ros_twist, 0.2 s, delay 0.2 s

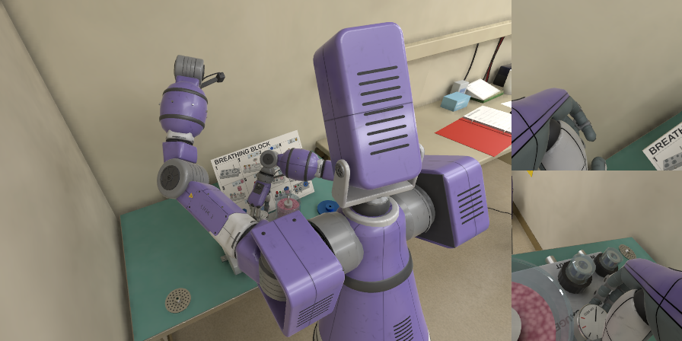R 447 39 102, -2 -2 -100, -48 88 -1, 37, tips 15 20 124, 24 74 126, 5 72 125, -10 43 56. L 599 176 485, 0 0 -100, -100 1 0, 12, tips 17 -28 106, 17 -66 108, 6 -43 74, -10 -41 66. Base. Camera -256 347 910, 73 -31 -61, -43 -90 -7

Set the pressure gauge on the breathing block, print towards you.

right_twist: {linear: {x: -0.001, y: -0.001, z: -0.036}, angular: {x: 0.00, y: 0.00, z: 0.00}}
right_gripper: {position: 0.022}
right_thumb: {thumb_x: 0.000, thumb_y: 0.000, thumb_z: 0.000}
right_index: {index_x: 0.000, index_y: 0.000, index_z: 0.000}
right_middle: {middle_x: 0.000, middle_y: 0.000, middle_z: 0.000}
right_ring: {ring_x: 0.000, ring_y: 0.000, ring_z: 0.000}
left_twist: {linear: {x: 0.000, y: 0.000, z: 0.000}, angular: {x: 0.00, y: 0.00, z: 0.00}}
left_gripper: {position: 0.012}
left_thumb: {thumb_x: 0.000, thumb_y: 0.000, thumb_z: 0.000}
left_index: {index_x: 0.000, index_y: 0.000, index_z: 0.000}
left_middle: {middle_x: 0.000, middle_y: 0.000, middle_z: 0.000}
left_ring: {ring_x: 0.000, ring_y: 0.000, ring_z: 0.000}
cmd_vel: {linear: {x: 0.000, y: 0.000}, angular: {z: 0.00}}
